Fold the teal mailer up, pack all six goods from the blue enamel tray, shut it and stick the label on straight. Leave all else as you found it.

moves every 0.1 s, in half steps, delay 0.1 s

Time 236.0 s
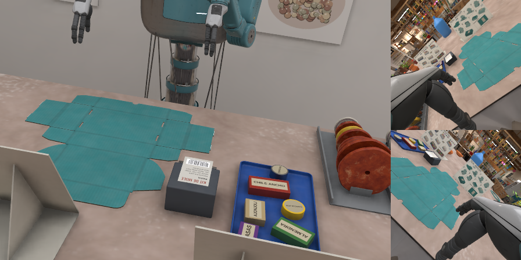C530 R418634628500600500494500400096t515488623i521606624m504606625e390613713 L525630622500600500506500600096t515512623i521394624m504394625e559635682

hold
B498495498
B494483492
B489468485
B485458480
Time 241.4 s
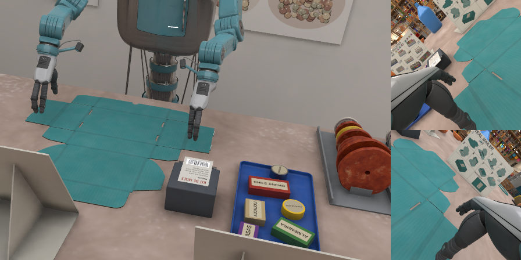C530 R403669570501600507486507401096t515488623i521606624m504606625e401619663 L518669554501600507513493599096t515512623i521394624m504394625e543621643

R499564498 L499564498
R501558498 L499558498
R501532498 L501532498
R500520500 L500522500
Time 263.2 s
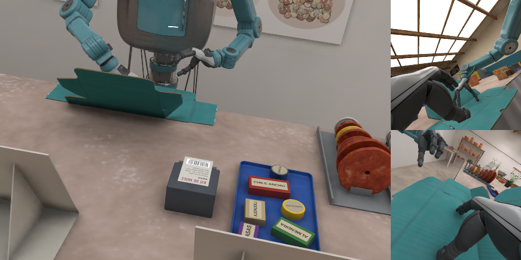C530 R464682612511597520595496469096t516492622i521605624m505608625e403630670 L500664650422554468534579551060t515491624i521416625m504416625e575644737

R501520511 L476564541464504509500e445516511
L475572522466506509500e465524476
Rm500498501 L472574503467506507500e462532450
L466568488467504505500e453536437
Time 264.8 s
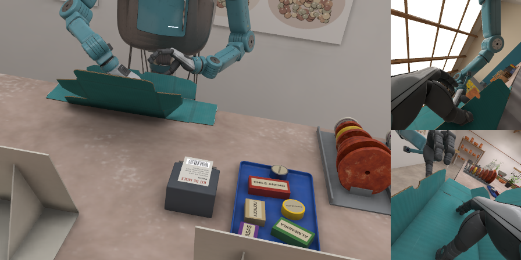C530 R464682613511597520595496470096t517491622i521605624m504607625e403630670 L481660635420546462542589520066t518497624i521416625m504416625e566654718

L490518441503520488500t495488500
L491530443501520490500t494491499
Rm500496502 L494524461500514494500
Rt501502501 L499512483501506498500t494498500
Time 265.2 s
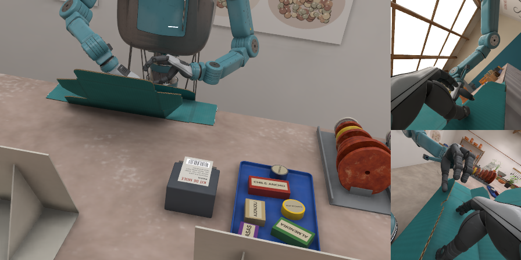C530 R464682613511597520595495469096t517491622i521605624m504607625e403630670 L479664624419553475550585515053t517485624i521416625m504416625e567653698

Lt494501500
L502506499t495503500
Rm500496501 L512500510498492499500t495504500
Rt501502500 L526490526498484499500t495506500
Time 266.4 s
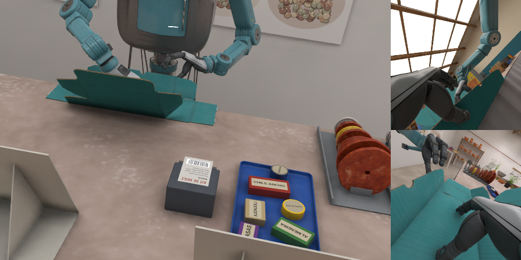C530 R464682613511597520595495469096t517491622i521605624m504607625e403630670 L494666640427553456545585527061t514492624i521416625m504416625e573649727

Rm500495501
hold
hold
Rm500496501
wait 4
Rt499503500
hold
hold
hold
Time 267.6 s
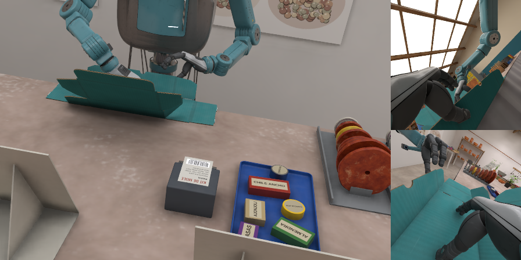C530 R464682613511597520595496469096t516491622i521605624m504607625e403630670 L494666641427553456545585527060t515491624i521416625m504416625e572649728

Rm500495502
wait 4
Rm500494502
hold
hold
hold
Rt498502501m500494501
hold
hold
hold
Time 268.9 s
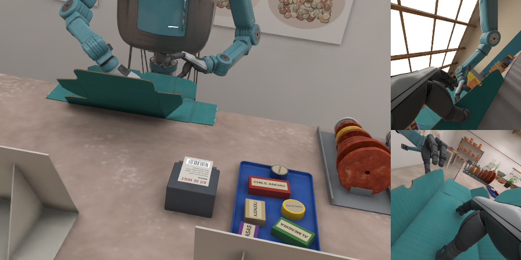C530 R464682613511597520595495469096t516490623i521605624m504606625e403630670 L494666641427553456545585527060t515491624i521416625m504416625e572649728

R497516510505500504500 L507500498
R499492510505510512500 L543502494504500499500
R503464511504518522500 L580504489508500500500
R510446509501524525500t500497500m501497501 L587504485508500500500e545478494
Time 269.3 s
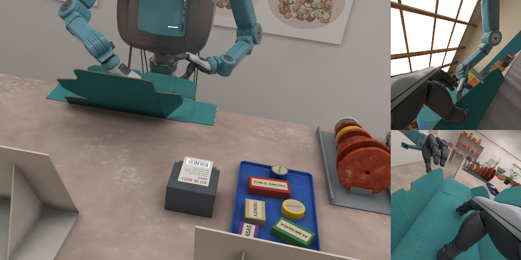C530 R464680614507598521593501464096t515492623i521605624m504603626e402630671 L500666640428554457546584529060t515491624i521416625m504416625e574648728

R510444507501526527500t500496500m500503499 L571506483506502500500
R509450513501528527500t501496500m500505499 L539508486
R505454520499528527500 L512504495
R500464531499526527500 L500500500
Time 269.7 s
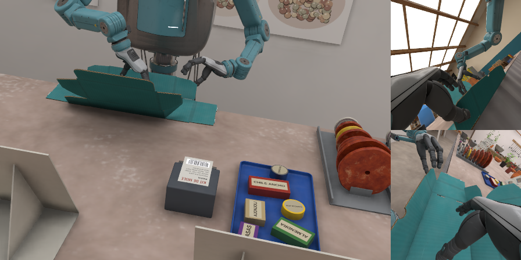C530 R465668616491597521583518447096t515488623i521605624m504605626e399626668 L512667637427556460546583531060t515491624i521416625m504416625e581645726

R495476538501526527500
R497488541501528527500
R497494541499528527500
R498496543501526527500
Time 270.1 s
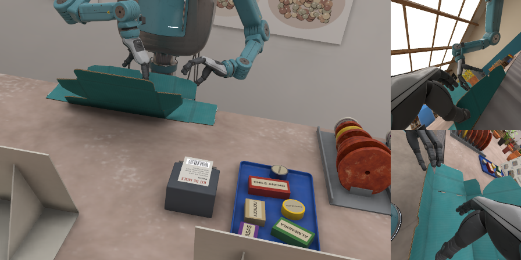C530 R464664624476594523565533431096t515488623i521605624m504606625e399624667 L512667637427556460546583532060t515491624i521416625m504416625e581645726

R498496543501526527500
R499500539499526527500
R498512535499524527500e523490486
R497548524501516519500e510494493
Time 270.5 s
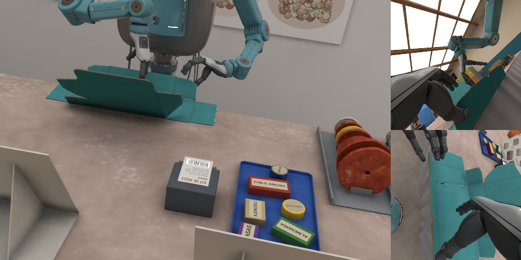C530 R463663633463589528542543420096t515488623i521605624m504606625e403624666 L512667637427556460546583532060t515491624i521416625m504416625e581645726

R495578511502508509500e502512509
R496572505
R499546502 L499498496
R499522502i500501500 L495486467504498501500
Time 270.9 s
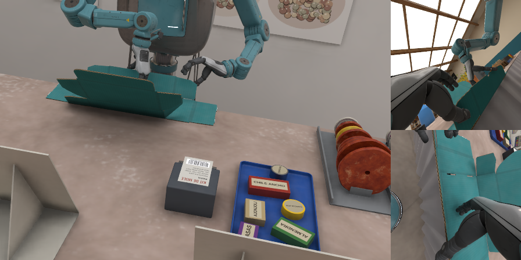C530 R462675635459586530535545418096t515488623i520604625m504606625e405626666 L512667637427556460546583531060t515491624i521416625m504416625e581645727

R495520503 L486474438510496501500
Ri503505499 L469470427514496502500
Rt500502501i504506498 L451470436515496504500e512500422
Rt500503501i504507498 L435476457515494506500e506500435
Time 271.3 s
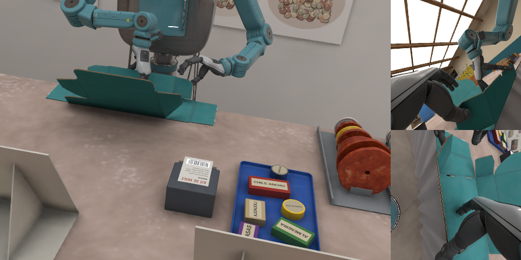C530 R463676635461588528536542417096t515486622i519601626m504606626e404626667 L507662625427557463544581539060t515491624i521416625m504416625e583646716

Ri505508497 L426484481515494506500
Rt501504501i505509497 L423496507514494508500t500498500
Ri505509497 L436504519514494508500
Ri506510497 L495496503t501497500
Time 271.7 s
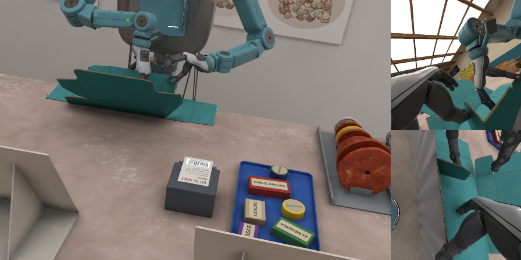C530 R463676635461588527536542417096t516488623i519602625m504606625e404626667 L491660624426558466537578551060t514491624i521416625m504416625e582647705

Rt500502501i506510496 L560488480504500501500t501501501i500497500m500497500
Ri506511496 L594500483505500504500t501508501i500492500m500492500
L603518496507500506500t501509500e514492547
R497518503507500504500i506512495 L603536504510500509500e508494546
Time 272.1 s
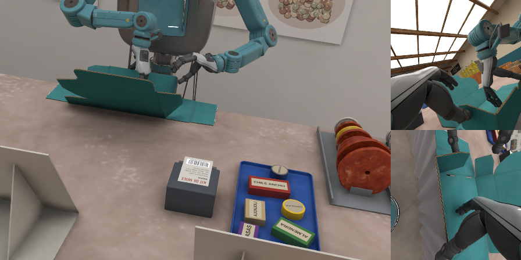C530 R462676635461588527536542417096t516487623i520602625m504606625e404626667 L505659622425557468535577553069t515495625i521411625m504411625e586644708

Rt499503501i507512495 L601546504514498510500t500502499e505494535
Ri507513495 L601548504517498513500e504496524
L599550503519498514500e504496509
Rt499504501i507514494 L590562498517498513500e499502496
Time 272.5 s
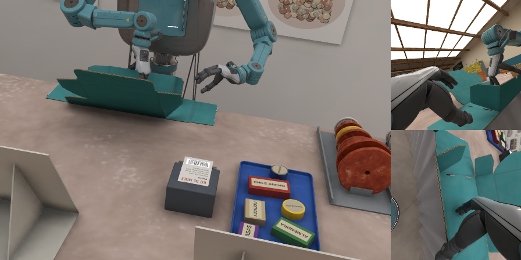C530 R462676636461588527535542416096t515487623i520603625m504606625e404626667 L529669624419553474527573563075t515499624i521408625m504408625e587643716

L571570491515498513500e481514478
Ri507514494 L524564467514500510500e461528456
L478542446511500505500e458528442
Ri508515493 L472484451506498502500e492506469
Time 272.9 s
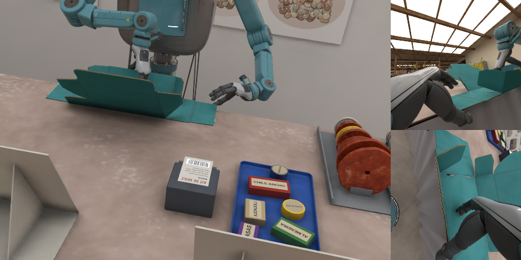C530 R462676636460588527535542416096t515489623i520604625m504606625e404626667 L536680620416549478522569569075t515499624i521408625m504408625e583646711

Rt499501500 L488426470504494501500e528484504
L486402482505492504500e541474516
Rt499500500i508515493 L472402480507494504500t500499501
L454412470509496507500
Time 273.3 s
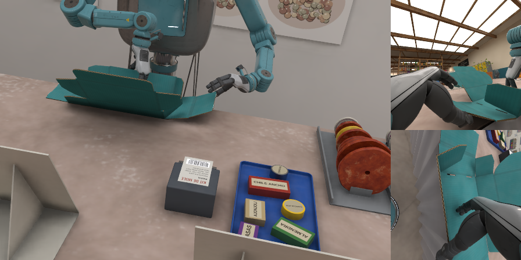C530 R462676636460588527535542416096t515490623i521605625m504606625e404626667 L531665614416548476518567572077t515500624i521408625m504408625e586644709

L447426466510496509500t500497501
Rt500500499i508515493 L463456475
Ri509516493
L499502498502500501500t501497500
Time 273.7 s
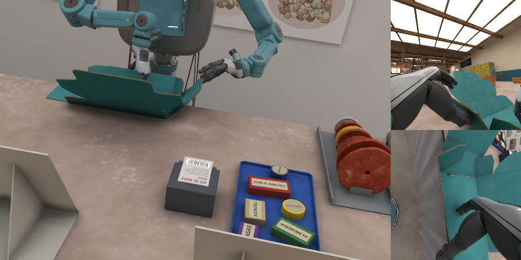C530 R462676636461588527535542416096t515490623i521605625m504606625e404626667 L523652609414546477514563576077t514500625i521408625m504408625e591640704

Rt500498500 Lt501497500
Lt501497500
hold
Ri508516493
Ri508516492 L502502494t502498500
Ri508515492
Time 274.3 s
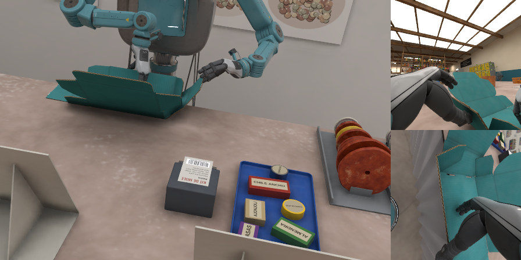C530 R462676636461588527535541416096t515488623i521605624m504606625e404626667 L523652609414546477514563576075t514498624i521408625m504408625e591640703

Ri508514493
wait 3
Lt501499500
L495498495502500501500
L468482481511500505500
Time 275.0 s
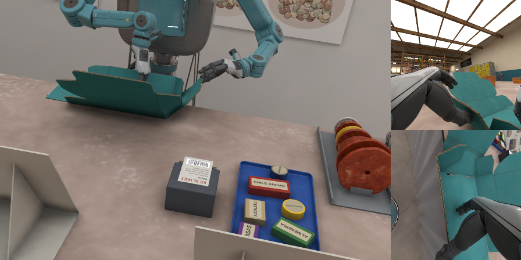C530 R462676636461588527535542416096t515488623i521605624m504606625e404626667 L523652609414546477514563576075t515498624i521408625m504408625e591640703

Ri508515492 L435466465523500508500t501500501i500498500m500498500
L418468460530498513500t501503501i500496500m500496500
L419480463534496514500
L447500468537496510500t501502500
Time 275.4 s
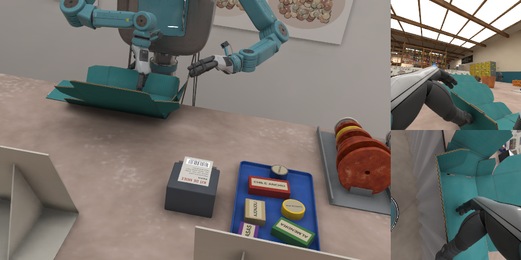C530 R462676636461588527535542416096t515488623i521605624m504606625e404626667 L511647603412544484510553584079t515501625i521406625m504406625e593636692

L480518476537494508500
Ri508516492 L495526480537492508500t501499500
L497528481538492506500
L498528479538492506500
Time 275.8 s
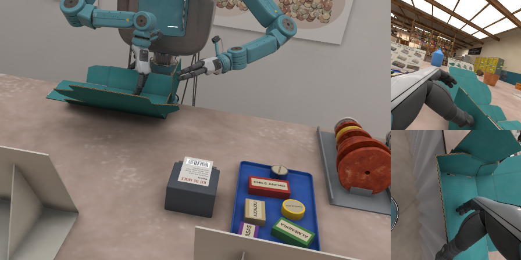C530 R462676636460588527535542416096t515488623i521605624m504606625e404626667 L504648599409540492504529596084t516503625i521405625m504404625e596626678

L498528479538494506500
L497528481536494506500t500498500
L497528481536494506500
L497528481538492506500
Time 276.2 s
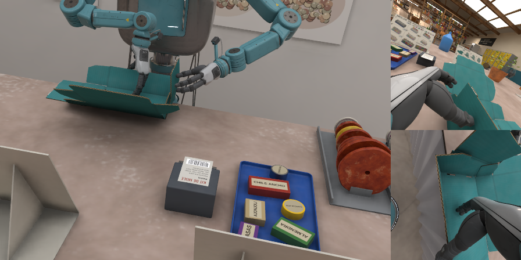C530 R462676636461588527535542416096t515488623i521605624m504606625e404626667 L503654595407536498498498600083t516502624i521405625m504404625e596615666

Ri508517492 L495526480538492506500
L495526480536494506500
L495528480536494506500t500501500i500498500m500498500
L496532478537496508500t500506500i500494500m500494500e476496475
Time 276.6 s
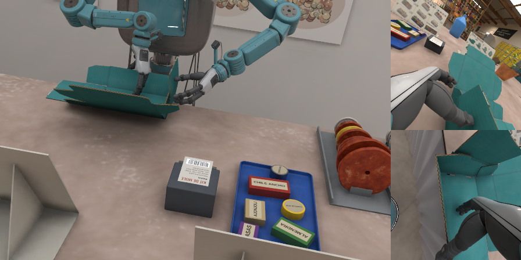C530 R462676636461588527535541416096t515488623i521606624m504606625e404626667 L502659592405531503494474596082t515502624i521405625m504404625e594610660

L494536477537500508500t500507499e471518484
L493540479537502508500t501505499i500497500
R498520499510496503500i508516492 L491538479537504510500
R494520498510482503500 L491534479531510507500
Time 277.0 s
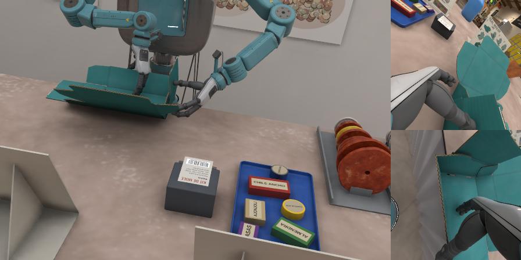C530 R462676636461588527535541416096t515488623i521606624m504606625e404626667 L501665588403523510497449586096t515510623i521398625m504399625e588612656

R488520499509468505500 L489526480524516505500t500498501e447530481
R486520498507462504500i508514494 L486516484513524504500t500496501e440530479
R484520498508460502500i508510496 L484510489508532502500e429518472
R487520496508462502500t498502501i507507497 L484504489504534501500t500495501
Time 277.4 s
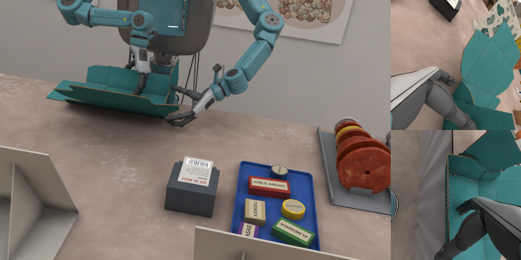C530 R460676635456588519549541423096t517486622i521607623m504606625e400625667 L499670585404515525510434575096t515511623i521398625m504399625e576618651

R488520499507466504500t498503501i507505499 L484504489502530501500t500496501
R490520499509472505500i507502500 L485500496500526500500t500492502i500504500m500504500
R493520502509482505500t498503501i507501500 L488490513500522500500t501488501i500510500m500510500
Ri507500500 L491482524500518500500t501486501i500511500m500512500
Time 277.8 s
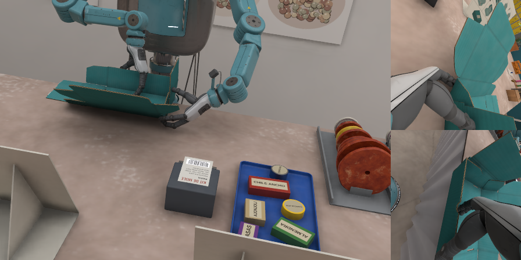C530 R458676632454588507566540437096t516488623i521606624m504606625e396623668 L496670585413513548528433568091t515506624i521401625m504401625e557618644

Rt498502500i507499500 L493476531501510498500t500491500i500501500m500501500
Ri506498501 L491472531505502495500t500489501i500507501m500503500
Ri506497501 L488474520515490490500t501475500i500517501m500508500
Ri506496502 L485480508518480486500t503468497i499524500m501514499
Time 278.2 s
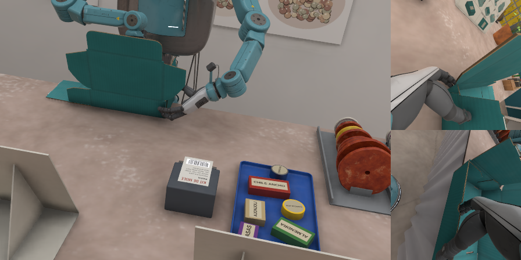C530 R458676632454589506567539437096t515489623i521605624m504606625e396623668 L495665591416513553531431566073t514493625i521407626m504404625e566617645

Ri506495502 L486490506509470490500t503478498i500514500m501512500
R493518510t500499500i506494502 L487496511497464495500t505473491i500522494m500527497
Rt500499500i506494501 L485500515493462496500t503484494i500516495m499524498e557476520
L483502516491464495500t502494497i500507497m499518498e543466510
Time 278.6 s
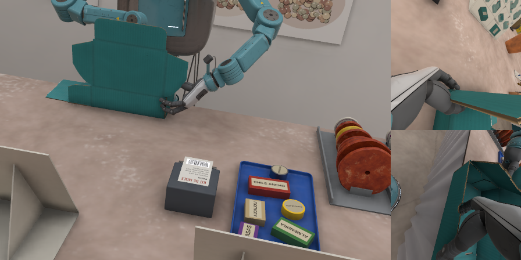C530 R458676632454589506567539438096t515488623i521602625m504606625e395623668 L493663591408516537513426566033t514470624i521430626m505415625e577613648

L481508515490470493500t500507501i500495501m500509499
Rt499502500i504500500 L479510515486474490500t500510502i500491502m500505499
Rt499503500 L469512522488484492500t499512503i500490503m500501500
Ri503502500 L478512521490492493500t498518502i500484502m499491500
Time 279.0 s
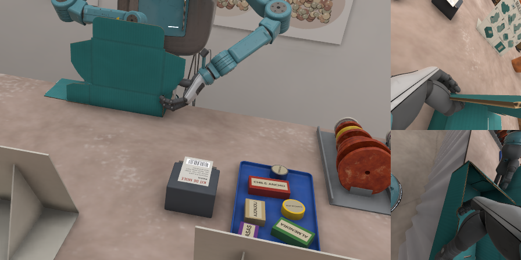C530 R458676632453588507567540438096t516486622i522594626m504606626e395623668 L491664592403523513493432573025t517470622i521434624m505427625e583603648

R497516503t498504501i503504500 L492512512490494491500t498523501i500480501m499485500
Rt497505501m500503499 L501512502489494488500t498520500i500483500m499486500e443432465
Rt497506501i502504499m500503499 L501514502483496487500t497515499m500490499e454460479
Rt496505501m500503499 L500518506476500483500t497510499m500496500e459474484
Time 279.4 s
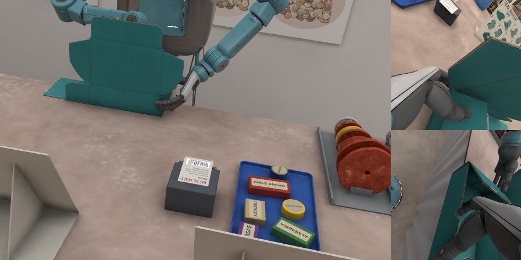C530 R458676633453588507567540438096t517488622i522592627m504605625e396623668 L488665595404528505486439578066t517493625i521412626m504412626e572587639

Ri502505499 L500518508476502483500t496506499e470488489
Rt495503500 L500514506t495502500m500501500e483498493
Rt495504500i502504500m501502500 L501508502495500495500t494499500m500501500e496500499
L502506501t494498500e498500499
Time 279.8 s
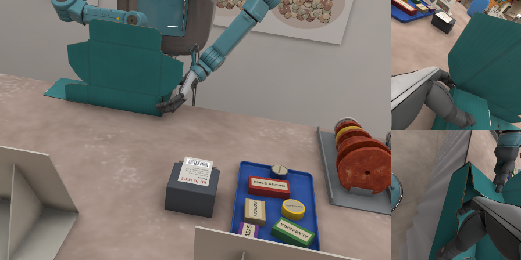C530 R458676633453588507567541438094t517490623i521593626m503606625e396623668 L488668596407538501482452586080t518503624i521409626m504408625e567583637

Lt494497500e498500499
Rt495502500 Lt494496500
Rm502502500 Lt493496500
Ri502505499m502503501 Lt493495500
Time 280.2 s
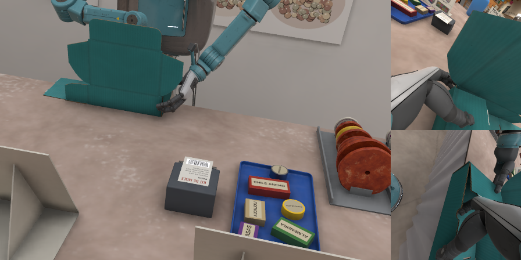C530 R458676633453588507567540438093t516491623i521592627m503606625e396623668 L488668596408539501481453586078t517502624i521409626m504409625e566583637

Lt493495500
Lt493495500
Rt495502500i501506499 Lt493494500
hold
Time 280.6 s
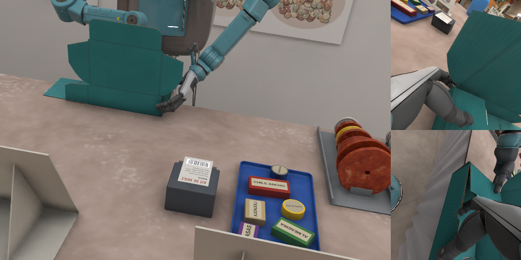C530 R458676633453588506567540438093t516491623i521593627m504606625e396623668 L488668596408539501481453586077t516500624i521409626m504409625e566583637

Lt494494500
Lt494494500
hold
Rt495503500 Lt494493500
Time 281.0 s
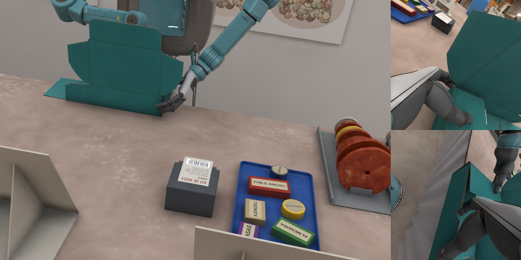C530 R458676633453588506567540438094t516491623i521593627m504606625e396623668 L488668596408539501481453586076t515499624i521409626m504409625e566583637

Rm503503500
Ri500505499
Lt494493500
Rt494502500
hold
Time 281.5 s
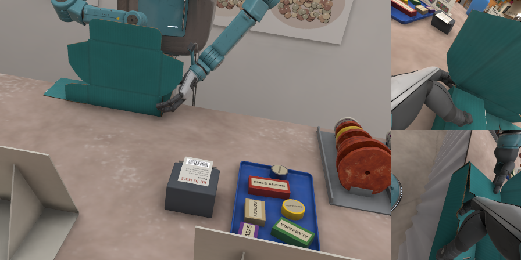C530 R458676633453588506567540438093t516491622i521593626m503606625e396623668 L488668596408539501481453586075t515499624i521409626m504409625e566583637

Lt495493500
hold
Lt495492500
Rm504503500
Rt495502500 Le519516507
Ri499505499 Le535530514
